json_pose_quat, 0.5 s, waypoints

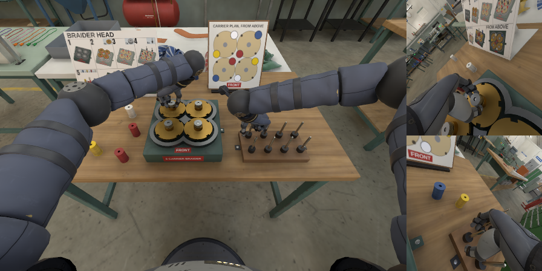R 547 -181 70, 0 0 -100, 53 -85 0, 44, tips 15 17 124, 24 76 126, 7 77 125, -10 41 66, -22 40 59. L 652 131 111, 0 0 -100, -20 -98 0, 23, tips 16 -27 124, 23 -65 125, 6 -65 125, -10 -41 61, -21 -40 55. Base. Head 0 52. Camera 125 0 570, 62 0 -78, 0 -100 0
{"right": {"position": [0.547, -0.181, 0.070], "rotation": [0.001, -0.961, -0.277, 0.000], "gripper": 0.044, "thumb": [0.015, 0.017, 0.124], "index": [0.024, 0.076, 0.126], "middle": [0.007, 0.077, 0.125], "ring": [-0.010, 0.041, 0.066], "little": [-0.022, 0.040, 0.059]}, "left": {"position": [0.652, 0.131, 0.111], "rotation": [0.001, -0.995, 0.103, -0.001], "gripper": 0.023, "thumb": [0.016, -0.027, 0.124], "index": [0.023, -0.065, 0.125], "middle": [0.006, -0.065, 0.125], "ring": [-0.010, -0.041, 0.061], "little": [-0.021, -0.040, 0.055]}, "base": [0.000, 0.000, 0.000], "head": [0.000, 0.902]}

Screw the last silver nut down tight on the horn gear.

{"right": {"position": [0.547, -0.182, 0.070], "gripper": 0.045, "thumb": [0.014, 0.017, 0.125], "little": [-0.022, 0.040, 0.060]}, "left": {"position": [0.653, 0.131, 0.110], "rotation": [-0.004, -0.833, 0.553, -0.003], "gripper": 0.006, "thumb": [0.016, -0.044, 0.119], "index": [0.023, -0.056, 0.122], "middle": [0.006, -0.057, 0.123], "ring": [-0.010, -0.041, 0.059], "little": [-0.021, -0.040, 0.053]}, "base": [0.000, 0.000, -0.001]}
